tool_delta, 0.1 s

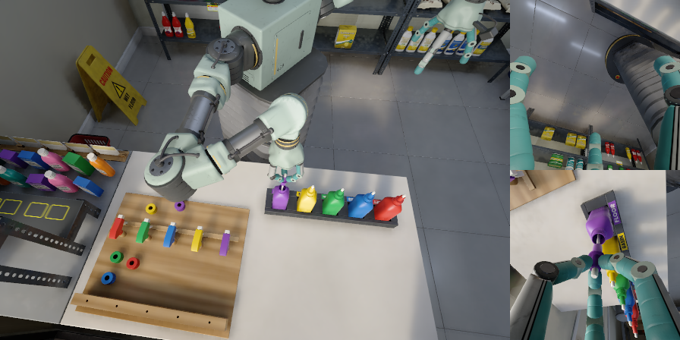R 79 645 334, 5 99 -13, 85 2 53, 9, tips 0 -12 146, 11 7 146, -10 6 146. L 493 463 621, 0 100 0, -69 0 -72, 142, tips 0 82 147, 71 -41 147, -71 -41 147. Base. Camera 879, -1 88 48, 100 1 0

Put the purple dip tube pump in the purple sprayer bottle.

R507501544500500500491t500508496i490495494m510495494 L500500500500500500500
